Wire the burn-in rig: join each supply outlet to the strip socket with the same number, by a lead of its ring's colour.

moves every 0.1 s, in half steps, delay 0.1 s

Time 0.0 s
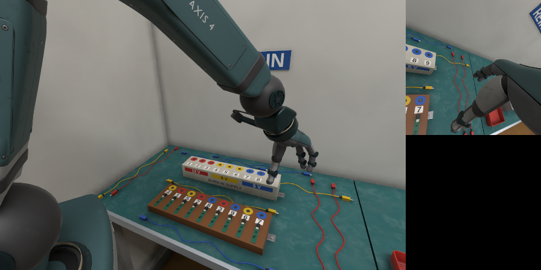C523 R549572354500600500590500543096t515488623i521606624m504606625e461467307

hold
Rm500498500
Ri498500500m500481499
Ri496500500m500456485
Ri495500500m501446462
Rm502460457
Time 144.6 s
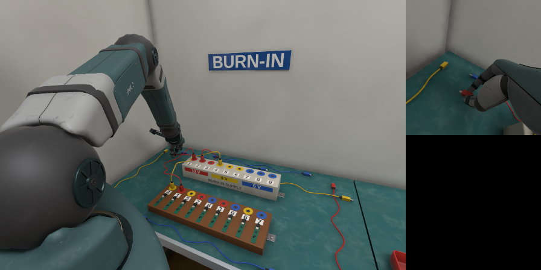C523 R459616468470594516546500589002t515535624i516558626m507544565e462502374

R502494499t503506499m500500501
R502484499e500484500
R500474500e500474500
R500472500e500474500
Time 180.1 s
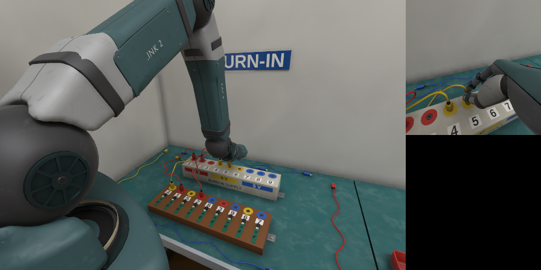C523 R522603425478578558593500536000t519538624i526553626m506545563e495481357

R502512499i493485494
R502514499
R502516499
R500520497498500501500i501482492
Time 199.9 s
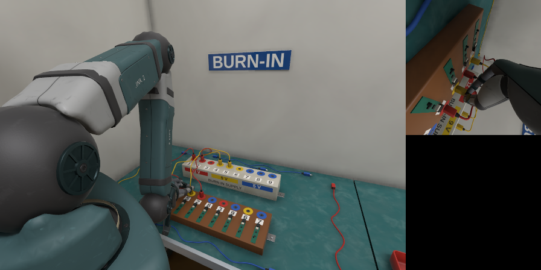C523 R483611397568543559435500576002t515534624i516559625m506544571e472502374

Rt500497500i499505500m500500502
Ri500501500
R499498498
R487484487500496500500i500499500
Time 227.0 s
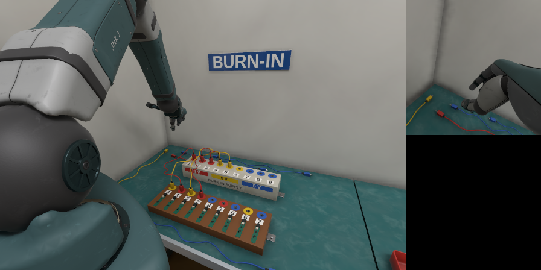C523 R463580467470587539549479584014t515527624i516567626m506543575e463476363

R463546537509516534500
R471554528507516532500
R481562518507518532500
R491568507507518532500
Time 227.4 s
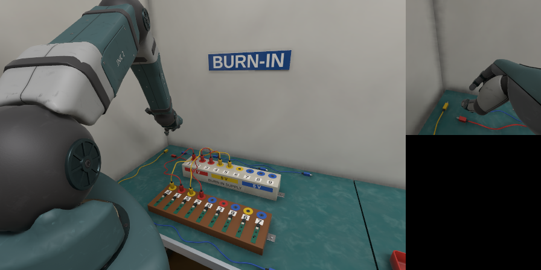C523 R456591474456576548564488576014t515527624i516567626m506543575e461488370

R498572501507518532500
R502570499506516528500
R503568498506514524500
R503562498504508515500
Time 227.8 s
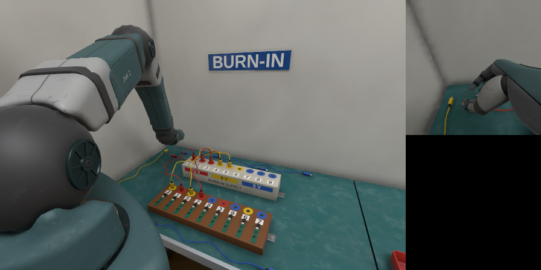C523 R455605474448563558574499568014t515527624i516567626m506543575e461501375

R502558499
R503552500
R502546499
R502526499
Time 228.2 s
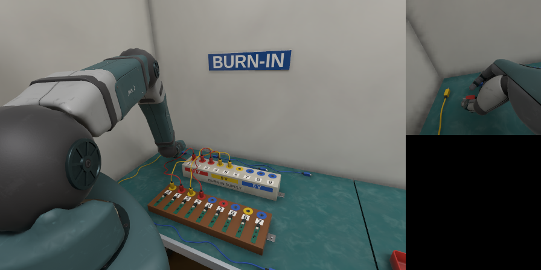C523 R455617474447562559575500567014t515527624i516567626m506543575e461512377

R502508499500500500500
hold
hold
R505508514
R511518524500502500500
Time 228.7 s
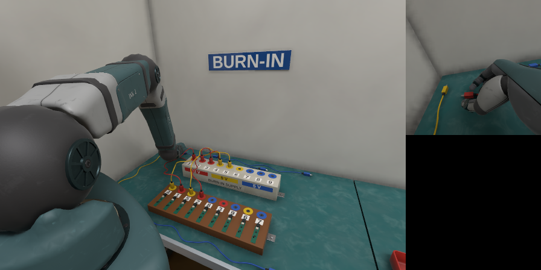C523 R455618474448562559575500566014t515527624i516567626m506543575e461514377

R511524524
R508522517
R506522508
R504520502
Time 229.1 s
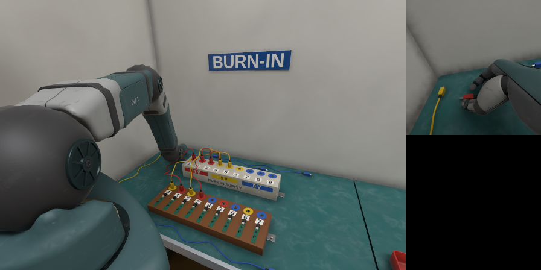C523 R457623479448562559575500566014t515527624i516567626m506543575e462521378

R503512500
hold
Ri499501500
R500504500t499504500i499495500
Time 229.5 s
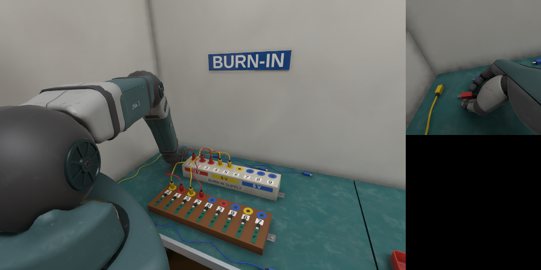C523 R457624479448562559575500566014t516526624i516567625m506543575e462522378

hold
Rt499504500i500494500
Rt500504500i501493499
Ri501492499
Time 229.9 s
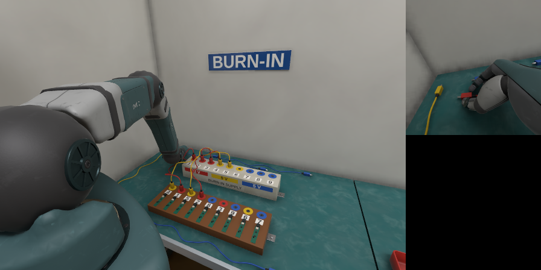C523 R458624479448561560575500566008t516530624i516563626m506543575e462522378

Rt499504500i500493499
Rt499504500i500495500
Rt499500500i500498500
Rt499504498i501495498m500500499
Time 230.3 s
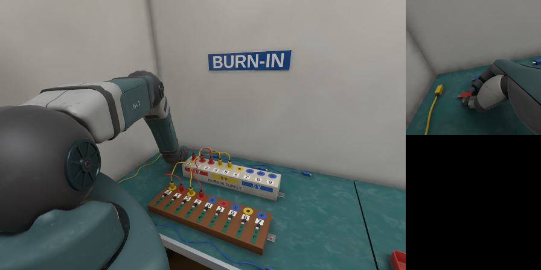C523 R458624479448561559575500566003t516532625i516558626m506543575e462522378

Rt500509497i502491496m501500497
Rt500513496i502488495
R500498500495496494500m500500497
R500490503490492487500m500500497
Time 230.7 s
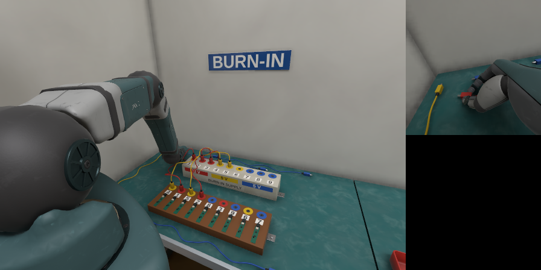C523 R457625479448563558575500566001t517533624i516555625m507543571e462522378

R500482503485490484500t499510497i501492497m500500497
R500476503482486481500t500506498i501496499m500500497
R498474504480484478500t500505499i501497500m500500497
R498474507480482478500m500500497
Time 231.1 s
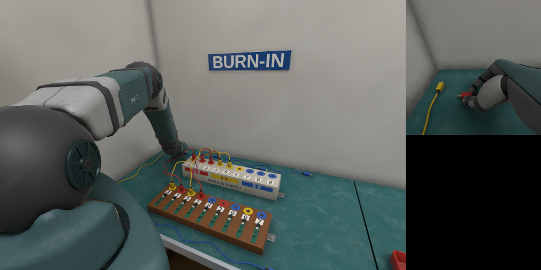C523 R457621479453576545568499573002t516533624i516557625m506544568e462515377

R498474504481482479500i500496498
R498476504482482481500t500506499i500494498m500501498
R500482503486486485500
R500488503490490490500
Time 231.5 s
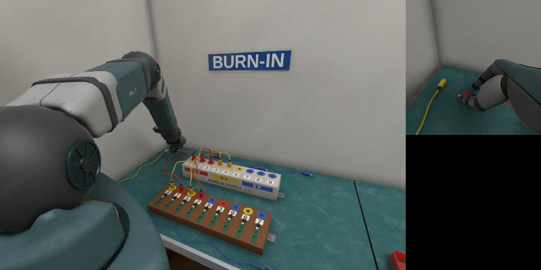C523 R457617480460587529558499581002t516533624i516557625m507545565e462510377

R500494500494494495500
hold
hold
hold
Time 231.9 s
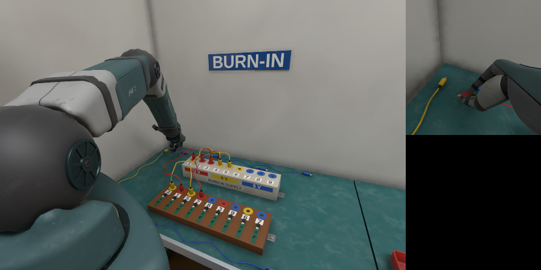C523 R457616480461589526556500583002t516533624i516557626m507545565e462510377

R500480500502496496500t500509497i501491497
R499458498502492493500t501510497i502490497m500500499
R502428493503488488500t501511497
R508412481502484480500i502489496m500500498
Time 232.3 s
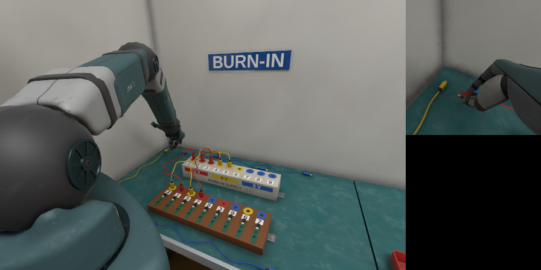C523 R458608479465590525552496586002t516534624i516556626m507545564e462503375

R519406465503482478500t501511497i502488496
R525412448503484478500t501513496i502486495
R529414440503484478500t501516495i502485494
R529416440501484479500t501518494i502483493
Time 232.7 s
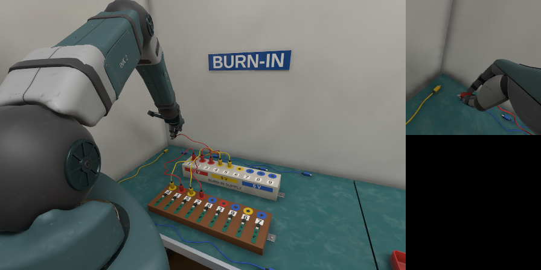C523 R463589469477594524539486591001t516534624i516555626m507545563e463482367

R531416438501486479500t502520492i504481491
R531422438501486479500t502522491i504479490
R529436442501488482500
R527454446501490484500i504479491
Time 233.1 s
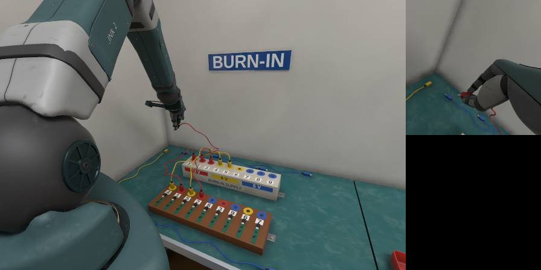C523 R470573457489596524528479594001t516534624i517555625m507545563e465466355

R524468456500494487500
R524478459500494487500t502519493i503482492
R530482444501494484500t501516494i503483493
R540484424501494482500t501509497i501490496
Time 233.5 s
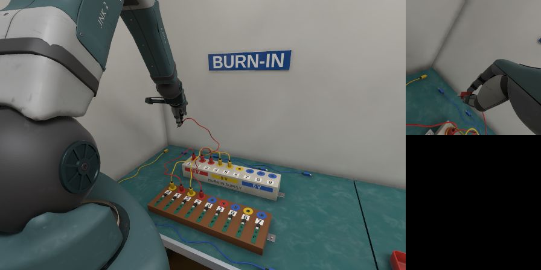C523 R475568446498597525521476595001t516535624i518556626m507545563e466458347

R547488410498494478500
R549494406499494476500t501512496i501488495
R550498405499494476500t502515496i502486495
R552500404499496476500t502517495i502484494
